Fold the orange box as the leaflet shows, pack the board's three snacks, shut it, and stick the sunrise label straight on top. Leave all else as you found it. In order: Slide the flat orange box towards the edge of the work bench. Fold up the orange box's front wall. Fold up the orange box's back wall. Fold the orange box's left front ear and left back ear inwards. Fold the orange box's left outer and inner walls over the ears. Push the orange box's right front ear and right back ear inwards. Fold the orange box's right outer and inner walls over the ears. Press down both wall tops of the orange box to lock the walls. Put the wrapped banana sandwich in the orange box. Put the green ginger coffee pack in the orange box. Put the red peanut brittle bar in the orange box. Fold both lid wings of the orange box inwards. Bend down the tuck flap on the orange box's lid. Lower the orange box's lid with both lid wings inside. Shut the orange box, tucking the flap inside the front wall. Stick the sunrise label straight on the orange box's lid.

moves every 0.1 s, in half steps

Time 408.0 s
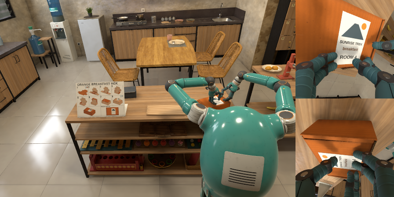C533 R643727592450586501533520408031t500477646i512527649m488522647e709670526 L626727582539590520580456541030t500524645i512477647m488477647e530674558

R530452504t500493500i500509500m500507500 L503486503499500504500
R546444504t500484500i500512498m500516500 L506490502497502510500
R561450504i500509498 L509498502494506516500
R574464502i500506498 L513502503495508522500
R582472498i500502499e532484477 L516506503492508525500
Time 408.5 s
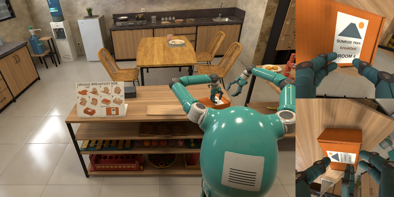C533 R659714593449586502532521408059t500462646i512538647m488537647e715665522 L628726582527595514587469538030t500524645i512477647m488477647e537672560

R588478498 L515506504491508526500
R588480498 L515506504493508528500
R588482498 L515506504494508526500
R568486497 L515506504492508525500
R531494497 L515506504491508526500
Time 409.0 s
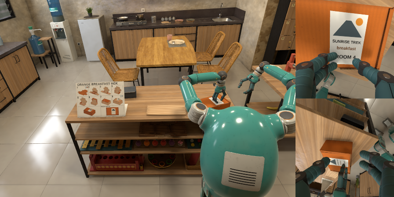C533 R679709592449586502532521408060t500461646i512538647m488538647e723664517 L631727583506600506594492533030t500524645i512477647m488477647e555671564

R506498499 L510514503493506521500
L504528501
L500528500
L501516498
L500506500t500500501
